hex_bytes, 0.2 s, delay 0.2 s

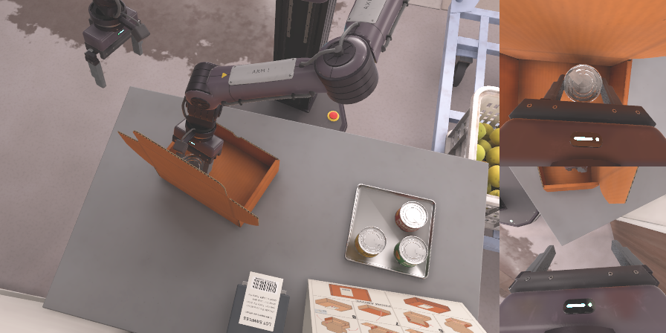R -300 839 566, -11 98 -18, -53 -21 -82, 110. L -163 1050 404, -24 90 -37, -84 0 55, 64. Base. Camera 1119, -2 93 36, 100 2 0

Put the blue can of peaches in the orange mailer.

8008008008008008000007DD8068567F48077F947D800800800
